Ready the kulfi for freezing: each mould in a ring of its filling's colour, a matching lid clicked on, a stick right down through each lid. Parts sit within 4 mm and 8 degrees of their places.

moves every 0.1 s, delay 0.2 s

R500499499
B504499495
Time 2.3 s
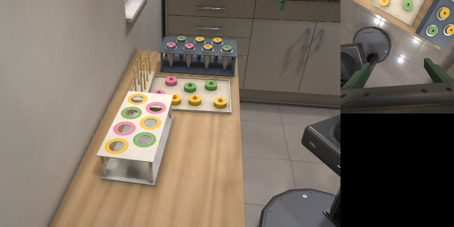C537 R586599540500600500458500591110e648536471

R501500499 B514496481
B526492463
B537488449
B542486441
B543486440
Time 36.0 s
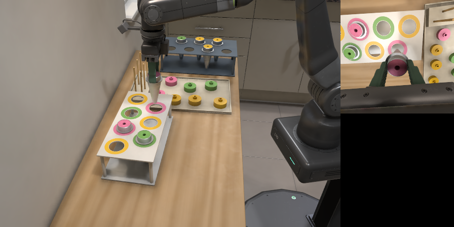C537 R487633471500600500514500599040e576547462

R503511500
R503524500
R502536500
R501543500
R501542500
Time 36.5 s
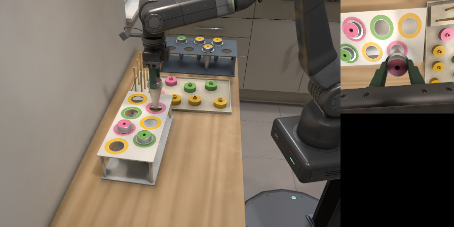C537 R488646471500600500514500599040e573549462

R501536500
R502523500500500500500
R502512500500500500518
R501503500
R501500500
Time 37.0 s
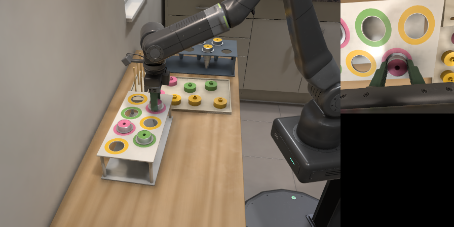C537 R488660471500600500514500599040e567553462

hold
hold
hold
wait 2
R501492500
R502484502
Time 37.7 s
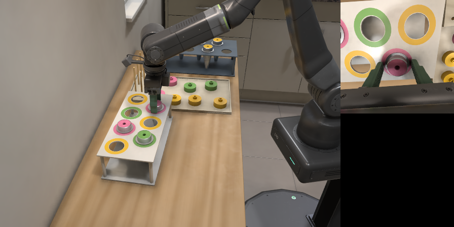C537 R488660471500600500514500599058e567553461

R507481513
R512484526
R517490538
R521496545
R522499549
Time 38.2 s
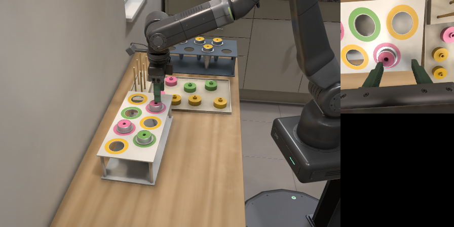C537 R494652484499600500514500599058e573549466

R522499549
R522499548
R523499548
R523499549
R522499549
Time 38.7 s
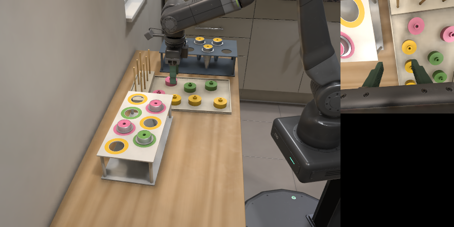C537 R506652508499600499514501599058e579546476

R522499548
R523499548
R523498548
R522499548
R522499548
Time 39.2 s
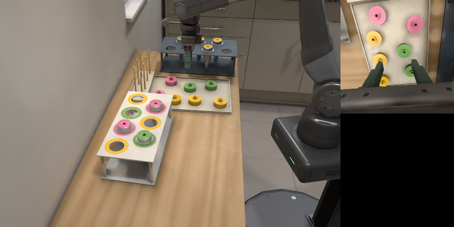C537 R520652537499600499514501599058e583546487

R522499548
R522499548
R522499548
R522499546
R520499543
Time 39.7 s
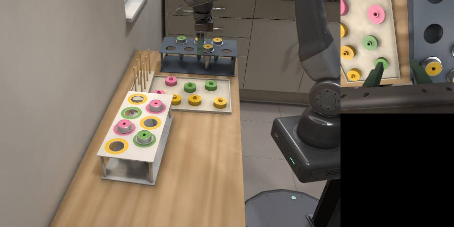C537 R532652561499600499514501599058e585549499

R515499532
R510499520
R505498509
hold
hold
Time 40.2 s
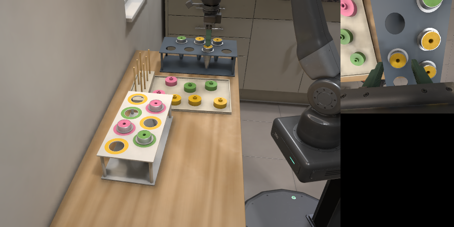C537 R540652577500600499514501599058e586551507

hold
hold
R500500498
hold
hold
hold
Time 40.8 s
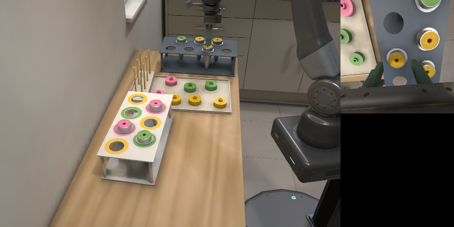C537 R540652576500600500514500599058e586551507

R500505499
R500512499
R500516499
R501515499
R501510499
R501506499
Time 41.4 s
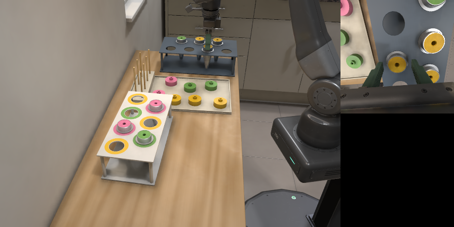C537 R539658576500600500514500599058e584553509

R501503499
hold
hold
R501499499500499500460
R501499499500499500460
R500499499500500500460
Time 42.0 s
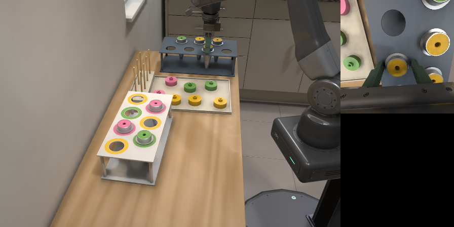C537 R540660576500600500513500599058e583554510

hold
R501499499500500500460
R501499499500500500490
R501499499500500500490
R501499499501500500490
hold
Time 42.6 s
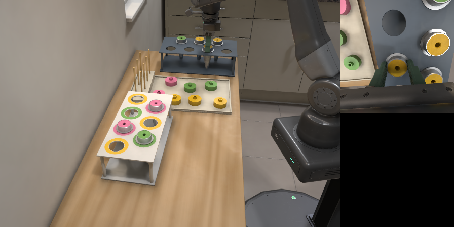C537 R540660576500600499513501599041e583554510

R501499499500500500500
hold
hold
hold
R500491499
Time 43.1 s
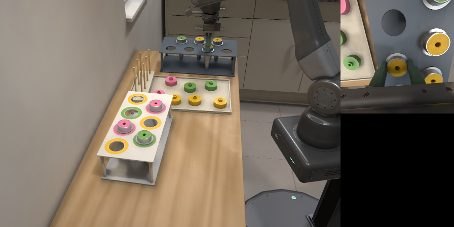C537 R540660576500600500513500599041e583554510

R500480499
R501465499
R501453499
R499447495
R496448489
R490459478
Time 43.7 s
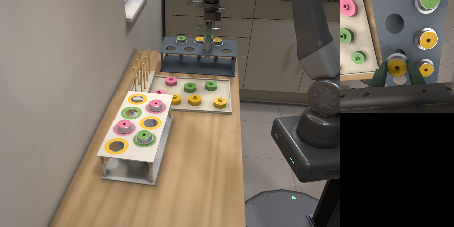C537 R539643576500600500513500599041e588549504

R485472467
R481484457
R479493451
R478497449
R479499450
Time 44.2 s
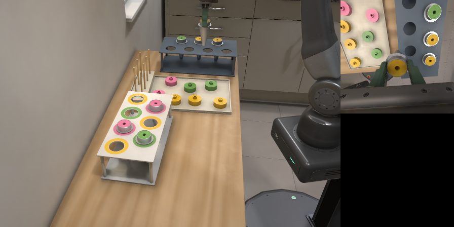C537 R529627557500600500513500599041e591544492

R479500450
R478500450
R478500450
R478500450
R478500450
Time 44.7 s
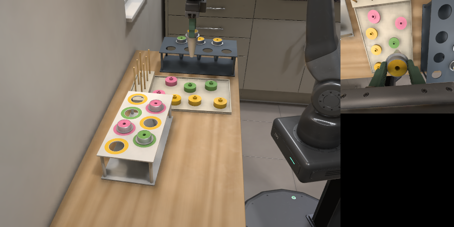C537 R517627533500600500513500599041e590542481

R479500450
R479500450
R479500450
R478501450
R478500450
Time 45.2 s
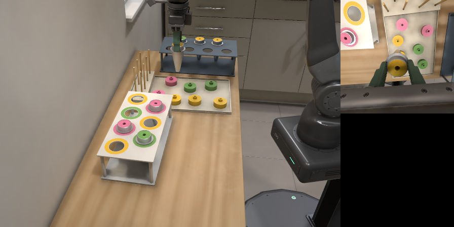C537 R503627506500600500513500599041e586543473

R479500450
R479500450
R479500450
R479500451
R479500451
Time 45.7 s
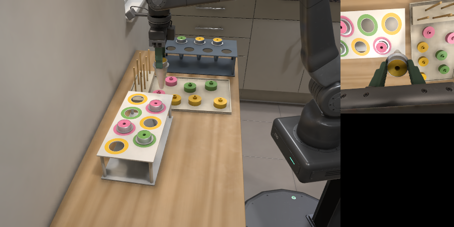C537 R489628479500600500513500599041e577547464

R478500451
R478501451
R479501451
R479500451
R479500451
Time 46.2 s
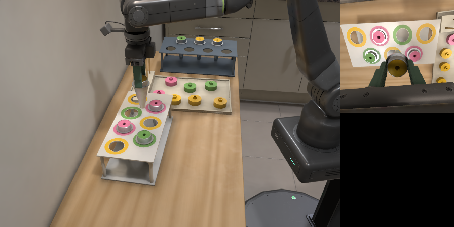C537 R475629452500600500513500599041e565555453

R479502453
R481504457
R487508470
R494511485
R499507496
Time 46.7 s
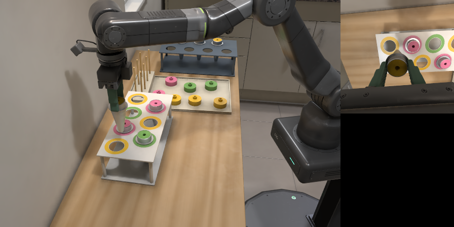C537 R462631426500600501513499599041e554567441

R501501500
hold
hold
hold
hold
R501499502
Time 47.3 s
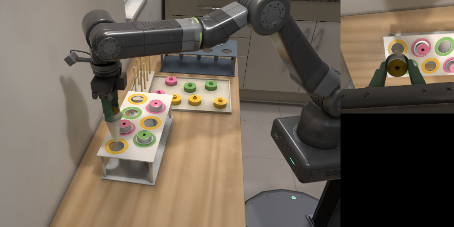C537 R461633425500600500513500599041e553568440

R502499502
hold
R501498501
hold
R501499501
R501504501
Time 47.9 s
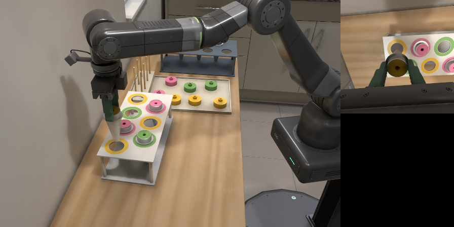C537 R461633425500600500513500599041e553568440

R501515500
R500528500
R500539500
R501543501
R502540501
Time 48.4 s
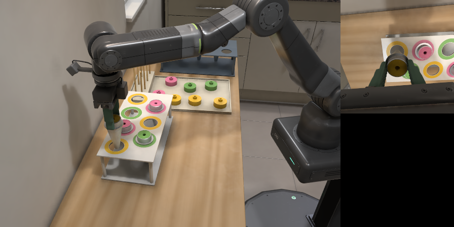C537 R461645425500600500513500599041e551570440

R501531501
R501519500
R501508500500500500517
hold
R501500501
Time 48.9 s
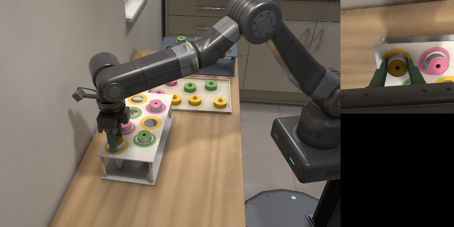C537 R461660425500600500513500599041e549573439

hold
hold
hold
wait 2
R501490501
R502482503
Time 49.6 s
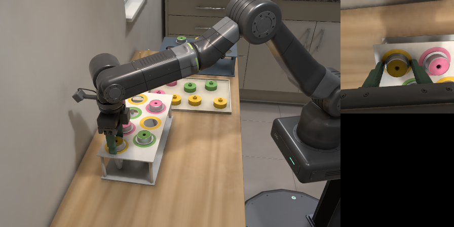C537 R461660425500600500513500599058e549573439

R505481515
R508485529
R510491543
R513496550
R514499553
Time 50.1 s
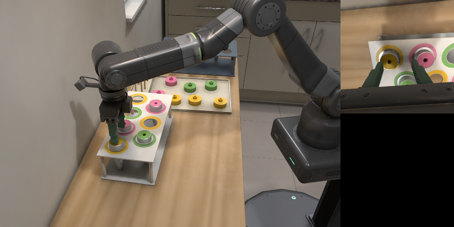C537 R464653434500600500513500599058e553566445

R514499553
R513499554
R514499554
R514499553
R514499552
